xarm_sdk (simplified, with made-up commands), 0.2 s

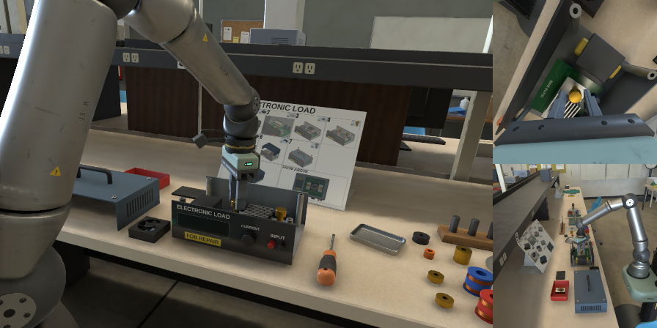R 456 -148 82, 0 0 -100, 78 63 0, 34. Base. Camera -194 -362 388, 91 28 -30, 31 -95 6
arm.set_servo_cartesian([456.2, -148.3, 81.7, -180.0, 0.0, 128.7])
arm.set_gripper_position(260)
base.move(0.0, 0.0, 0.0)

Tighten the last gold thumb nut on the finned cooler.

arm.set_servo_cartesian([456.2, -148.3, 81.7, -180.0, 0.0, 134.2])
arm.set_gripper_position(0)
base.move(-0.1, 0.0, 0.0)
